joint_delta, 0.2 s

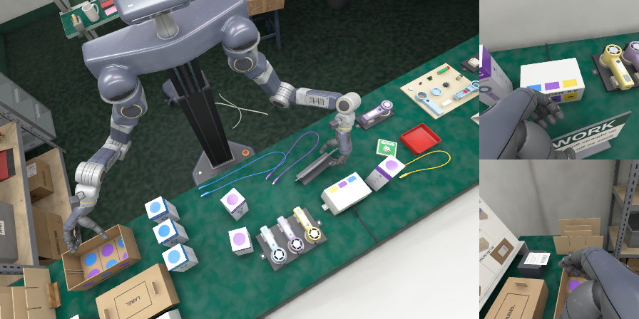R joints 94 38 -61 119 11 -84 90, 427 -518 302, 71 -2 -71, -3 -100 0, 93, tips 15 -7 124, 21 101 125, 3 100 125, -13 101 122, -27 98 106. L joints 69 33 -35 86 47 -95 3, 444 393 143, -13 -52 -84, -93 -24 29, 43, tips 15 -18 124, 21 -76 125, 4 -76 125, -12 -77 122, -28 -78 109. Torso joints 656. Base. Camera 766 -14 1111, -44 7 -90, 39 91 -12

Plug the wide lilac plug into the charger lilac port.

R500500500500500500500501t500500500i500500500m500500500l500503499 L501496499501498502499501t500500500i500501500m500501500r500500500l500500499 B500500500
